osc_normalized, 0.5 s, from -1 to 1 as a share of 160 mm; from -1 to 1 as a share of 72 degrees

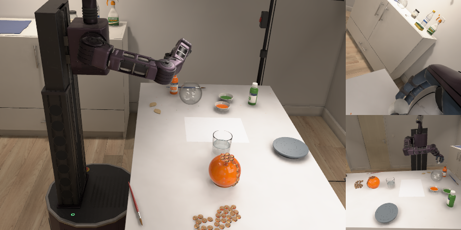R 395 162 920, -11 6 -99, -41 91 11, 19, tips 13 23 105, 18 54 106, 3 56 105, -10 50 103, -24 52 92. Camera 342 -1593 1658, 5 87 -50, 100 -3 4

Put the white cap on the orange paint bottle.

[0.241, 0.309, -0.115, -0.070, -0.012, 0.047, 0.88, 0.000, 0.000, 0.000, 0.000, 0.000, 0.000, 0.000, 0.000, 0.000, 0.000, 0.000, 0.000, 0.000, 0.000, 0.000]
